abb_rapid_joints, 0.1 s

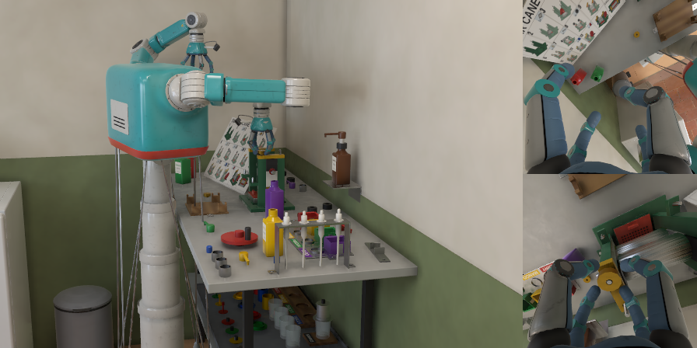R joints 80 40 -76 114 85 -85 83, 371 -95 219, 1 1 -100, 99 11 1, 41, tips 0 -27 123, 27 0 123, 0 27 123, -27 0 123. L joints 80 89 -37 119 -57 115 -31, 310 348 479, -1 0 -100, -1 -100 0, 38, tips 0 25 123, 63 0 123, 0 -27 123, -63 0 123. Torso joints 591. Base. Camera -792 -2230 646, 47 86 -21, 88 -48 0
T_ROB_R: MoveAbsJ [80.2,40.3,-76.0,113.8,85.3,-85.2,82.9], vmax, fine, tool0;
T_ROB_R: g_MoveTo 40.6;
T_ROB_R: Set_thumb [0.0,-26.8,122.6];
T_ROB_R: Set_index [26.7,0.0,122.9];
T_ROB_R: Set_middle [0.0,27.2,122.7];
T_ROB_R: Set_ring [-27.3,0.0,122.8];
T_ROB_L: MoveAbsJ [80.2,88.9,-37.4,118.7,-57.3,114.6,-31.5], vmax, fine, tool0;
T_ROB_L: g_MoveTo 38.1;
T_ROB_L: Set_thumb [0.0,25.0,123.1];
T_ROB_L: Set_index [62.8,0.0,123.5];
T_ROB_L: Set_middle [0.0,-26.5,123.0];
T_ROB_L: Set_ring [-63.2,0.0,122.8];
Set_torso [591.0];
Set_base [0.0,0.0,0.0];

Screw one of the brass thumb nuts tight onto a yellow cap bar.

T_ROB_R: MoveAbsJ [80.7,40.4,-76.4,113.8,85.7,-85.0,54.6], vmax, fine, tool0;
T_ROB_R: g_MoveTo 40.7;
T_ROB_R: Set_thumb [0.0,-27.4,122.6];
T_ROB_R: Set_index [26.9,0.0,122.8];
T_ROB_R: Set_middle [0.0,27.3,122.6];
T_ROB_R: Set_ring [-26.6,0.0,122.7];
T_ROB_L: MoveAbsJ [80.3,88.9,-37.5,118.7,-57.2,114.6,-31.4], vmax, fine, tool0;
T_ROB_L: g_MoveTo 37.8;
T_ROB_L: Set_index [63.5,0.0,122.8];
T_ROB_L: Set_middle [0.0,-27.1,123.1];
T_ROB_L: Set_ring [-63.5,0.0,123.0];
